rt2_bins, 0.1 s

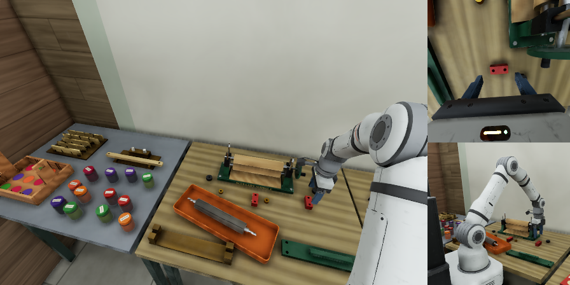R 604 43 80, -1 0 -100, 98 21 -1, 72. Camera 1 188 728, 69 34 -63, 44 -90 0

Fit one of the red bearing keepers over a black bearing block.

0 128 128 124 128 128 128 88
